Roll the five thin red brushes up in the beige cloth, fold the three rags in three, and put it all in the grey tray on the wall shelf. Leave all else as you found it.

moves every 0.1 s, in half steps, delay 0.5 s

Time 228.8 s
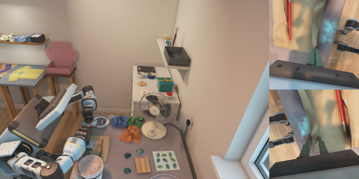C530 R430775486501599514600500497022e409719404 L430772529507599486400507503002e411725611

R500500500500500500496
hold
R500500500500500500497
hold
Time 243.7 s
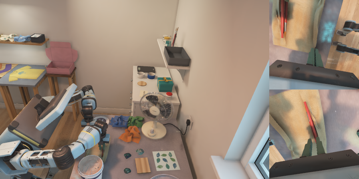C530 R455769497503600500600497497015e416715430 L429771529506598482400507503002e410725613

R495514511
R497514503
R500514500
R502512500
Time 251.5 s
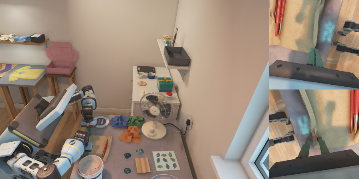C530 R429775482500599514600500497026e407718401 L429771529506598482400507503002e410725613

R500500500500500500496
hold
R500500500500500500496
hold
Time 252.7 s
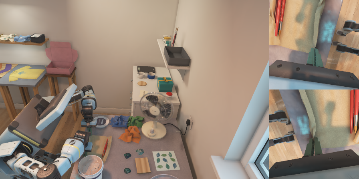C530 R429775482500599514600500497002e407718401 L429771529506598482400507503002e410725613

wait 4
R498496500499500496500 L498500500502500500500
R496492499500500492500 L496500501504500499500
R494492501500500490500 L494500501506500499500
R494492501500500492500 L494500501
R492494500499500494500 L492500500502500499500
R489494501499500494500 L487500501501500496500
R487496501 L484502500499500496500
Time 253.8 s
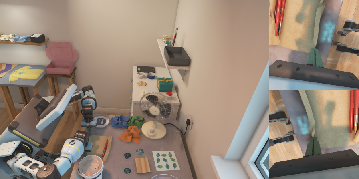C530 R428774482502599514600498497002e406717400 L429771529506598483400507503002e410725613

R485496501499500496500 L482502500499500496500
R481496502499500494500e499504496 L477500501499500496500
R479496501501500494500e499508496 L473498502499500494500
R477496501501500494500e498506493 L470498503499500494500
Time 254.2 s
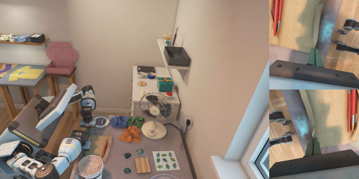C530 R427773482508599514600492497002e405716400 L427771529508599486400508503002e410724612

R477494501499500494500 L471498501501500494500
R484492500499500494500 L475494500501500494500
R489488501499500494500 L484488500499500494500
R496480501500500492500 L496480501500500492500
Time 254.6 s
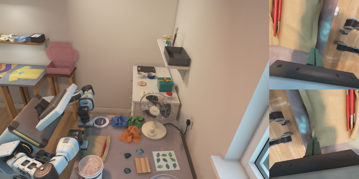C530 R423772483512598513599488497002e405716399 L422771529511598485401512503002e409723613

R504474501499500487500e498494500 L506472501499500489500
R513468499499500487500e502504500 L513464499499500487500
R519466498499500485500 L521458499499500485500
R525462500500500484500e500496502 L530454497500500482500
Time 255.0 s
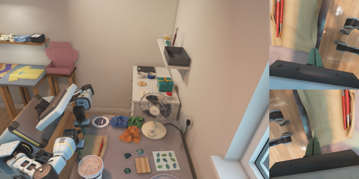C530 R419771483517598514599483497002e404715398 L417770529516598486401517503002e409722614

R529458499499500479500e503504503 L535452498501500480500e499488496
R533458498499500479500e503502503 L540452497499500479500e501498496
R539460499499500479500e503504503 L544454498499500479500e503500497
R544462498499500479500e507508504 L550458498499500479500e497490497
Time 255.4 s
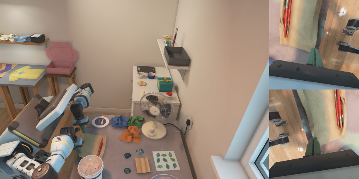C530 R420765483525596513597475497002e403714398 L418764529524596485403525503002e407717614

R546470499499500479500e505508503 L554464499498500481500
R548474499499500479500 L556470499498500481500
R546480499500500482500 L552476498500500482500
R538486497499500485500 L546482497499500485500
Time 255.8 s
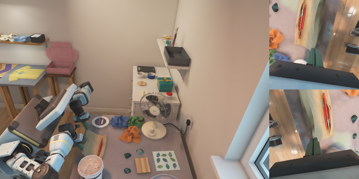C530 R427756482539591513592461497002e404714399 L426754529538591485408539503002e407716613

R532492497500502490500 L538488497499500489500
R527494500500500492500 L531494499500500492500
R522498501499500494500 L527496500500500492500
R513500499 L516498500
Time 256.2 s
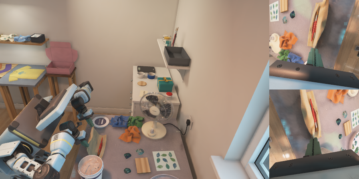C530 R437749482552585512585448498002e405715399 L438746529550585484414551503002e407714612

L506500499
hold
hold
hold
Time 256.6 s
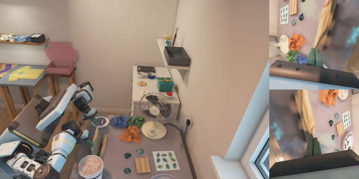C530 R443748482558581512581442497002e405716399 L445744528557581484418558503002e408715612

hold
hold
hold
R515494499500500502500 L513496499500500502500
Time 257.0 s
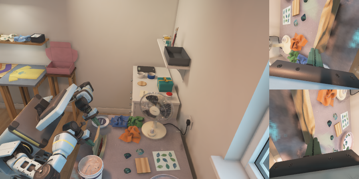C530 R444748482558580512581441497002e405716399 L447744528558580484419559503002e408715612

R527488498501500504500 L527492498501500506500
R533488500501500506500 L535492498500500508500
R533492498500500508500 L535494498501500506500
R533496498500500508500 L535498500501500506500
R535500498500500508500 L535502498500500510500
R535504498500500510500 L537506499500500510500
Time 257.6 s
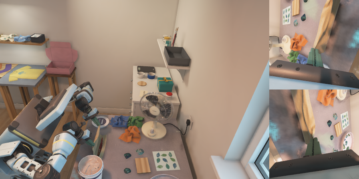C530 R446747482558581512582442497002e405716400 L449743528557581484419558503002e408715611

R533508498501500511500 L539508499500498510500
R533510498501500511500e507502512 L537510499501500511500
R533510500500500510500 L535512498501500511500
R531512499500500510500 L535516498500500510500
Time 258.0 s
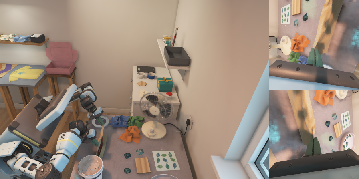C530 R453745482552584512585447497002e407717402 L456742528552584484415553503002e411716608

R529518499501500511500 L535520498500500510500
R530522497501500511500 L535522498501500513500
R529522499499500512500 L533524498501500513500
R527524498499500512500 L531526499501500513500
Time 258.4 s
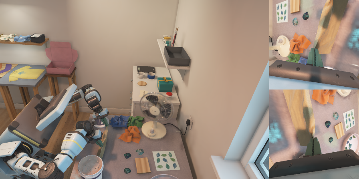C530 R461747481545588512589455497002e409717405 L464744528544588485411545503002e413717604

R525526500501500513500 L529528499501500513500
R523526499501500513500 L527530500500500510500
R521528499501500513500 L523532499500500510500
R516530500499500512500 L520536501501500513500
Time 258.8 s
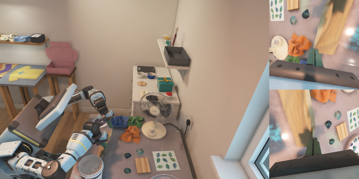C530 R467751481538592513593462497002e411720409 L472748527536592485407537503002e416720599

R515532498499500512500 L519536498501500513500
R515532499501500511500 L517536498501500513500
R515530499501500511500 L515534499501500511500
R511528499500500510500 L510532500500500508500
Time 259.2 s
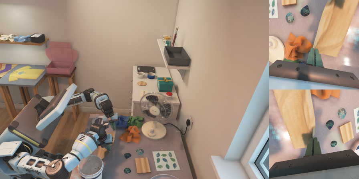C530 R472756481528595513596472497002e414723413 L478755527528595485404529503002e419723594

R506528499500500508500 L506530499500500508500
R506526499501500506500 L506528499501498506500
R504524499501500506500 L504526499501500506500
R504526501499500506500 L502526500501500506500
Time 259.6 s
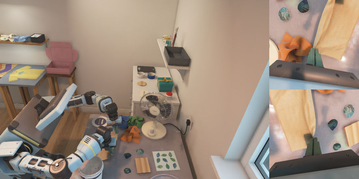C530 R476763481520597514598480497002e416727417 L482762527519597486402519503002e421727589

R504524501499500504500 L502524500501500506500
R502514500 L502516500
R500506498
hold
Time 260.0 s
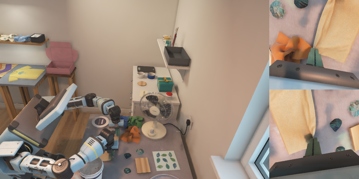C530 R478769481514598514599486497002e417730419 L484769527513598486401514503002e422730587

R500500500500500502500
hold
hold
hold
